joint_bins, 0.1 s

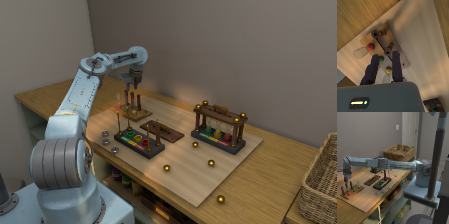R joints -50 75 -67 44 54 91 90, 678 430 137, 11 32 -94, 94 -35 -1, 31. Torso joints 571. Base. Camera -135 -514 614, 67 59 -45, 65 -76 -1

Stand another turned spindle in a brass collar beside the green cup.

127 128 129 130 129 126 127 109 128 128 128 128
